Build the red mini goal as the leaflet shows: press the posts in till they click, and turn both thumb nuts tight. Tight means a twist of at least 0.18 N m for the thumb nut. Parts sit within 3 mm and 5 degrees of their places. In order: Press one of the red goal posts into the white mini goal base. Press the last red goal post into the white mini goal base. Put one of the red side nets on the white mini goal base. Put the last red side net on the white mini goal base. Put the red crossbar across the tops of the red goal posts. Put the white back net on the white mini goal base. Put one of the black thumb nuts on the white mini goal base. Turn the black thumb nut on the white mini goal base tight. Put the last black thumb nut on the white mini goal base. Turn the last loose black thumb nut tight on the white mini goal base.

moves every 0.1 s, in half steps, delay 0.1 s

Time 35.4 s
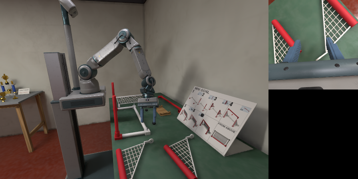C514 R519584393495582443405513528056e488466468

R570506447522470490500
R570506447524470491500
R568510446524470491500
R565512447523470493500
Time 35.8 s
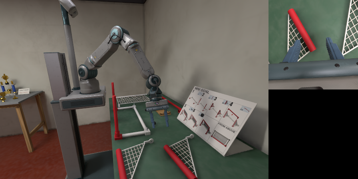C514 R533585382511589456402517509056e479467443

R565516449525468493500
R562524451527468496500
R552534456527470496500
R524550476526470498500
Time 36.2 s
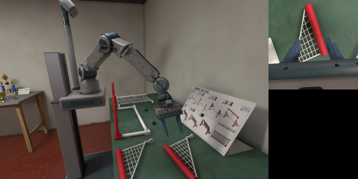C514 R546588371522594475403521491056e469482418

R496560501526470498500
R471558524523472499500
R461548536521476500500
R464532535516480501500
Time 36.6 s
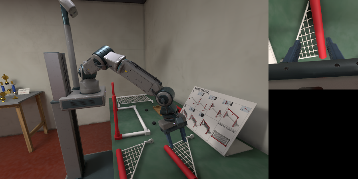C514 R547599369526597497406524476056e463499406

R473520525512486502500
R486508512
R496502507
R499500502
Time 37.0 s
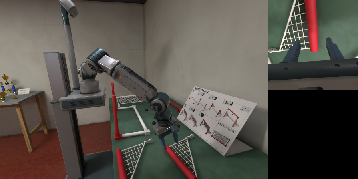C514 R541604374525597508409526468056e459502402

hold
R500504500500500500483
R503518503
R508534507
